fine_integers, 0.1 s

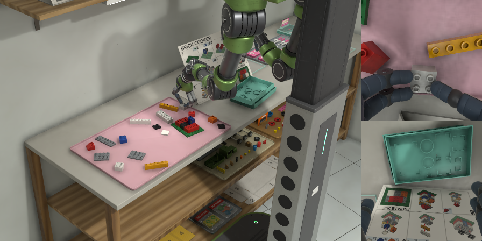R 463 -401 997, 0 0 -100, -9 100 0, 126, tips 0 -75 146, 12 74 147, -12 74 147. L 577 -50 803, 1 0 -100, 100 2 1, 20, tips 0 19 129, 12 -18 131, -12 -18 131. Base. Camera -833 1528 2034, 57 -63 -53, -74 -68 1
46346,-40070,99689,1396,-31363,31,12610,0,-7487,14558,1151,7366,14673,-1151,7367,14672,57724,-4966,80300,21888,22416,143,2019,0,1911,12923,1151,-1849,13075,-1152,-1788,13052,0,0,0

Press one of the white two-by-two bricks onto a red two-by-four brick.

46352,-40074,99685,1397,-31372,41,12610,0,-7483,14560,1151,7361,14675,-1152,7361,14675,57721,-4972,80293,21890,22415,142,388,0,1411,12923,1152,-1349,13075,-1151,-1288,13052,21,-6,-2
